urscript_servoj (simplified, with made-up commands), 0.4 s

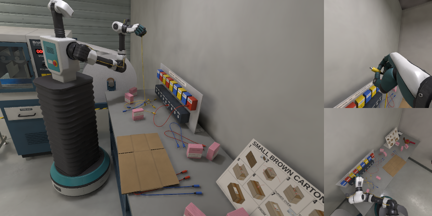R joints 60 12 113 -68 -97 41, 383 -456 602, 46 -69 -56, -31 -71 63, 0, tips 19 37 105, 19 57 107, 7 43 65, -9 41 58, -20 38 54. Torso joints 435. Base. Camera -839 -1268 764, 79 39 -47, 49 -87 9
servoj([1.0559, 0.2176, 1.9766, -1.1814, -1.6968, 0.7161])
rq_move(255)
set_thumb([0.019, 0.037, 0.105])
set_index([0.019, 0.057, 0.107])
set_middle([0.007, 0.043, 0.065])
set_ring([-0.009, 0.041, 0.058])
set_little([-0.020, 0.038, 0.054])
set_torso([0.435])
set_base([0.000, 0.000, 0.0000])

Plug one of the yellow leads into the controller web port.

servoj([1.0855, 0.0981, 2.0213, -1.3508, -1.7216, 0.6855])
set_thumb([0.021, 0.060, 0.088])
set_index([0.024, 0.033, 0.089])
set_ring([-0.010, 0.041, 0.057])
